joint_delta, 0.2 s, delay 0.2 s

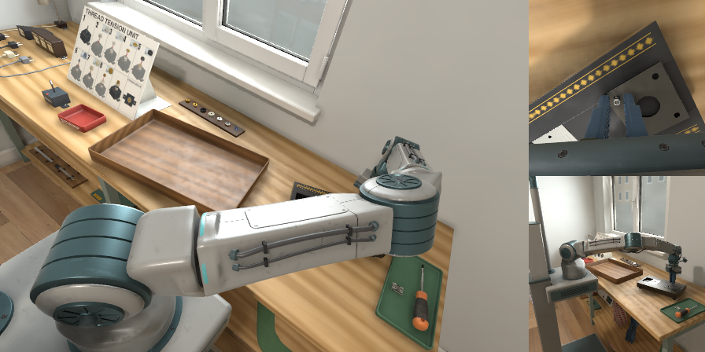R joints 49 78 62 64 -66 71 -165, 668 -247 74, 0 0 -100, -12 -99 0, 16. Torso joints 533. Base. Camera 3 -196 662, 66 29 -69, 55 -81 18

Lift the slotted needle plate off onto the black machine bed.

R501495501501504504499507 B500500500
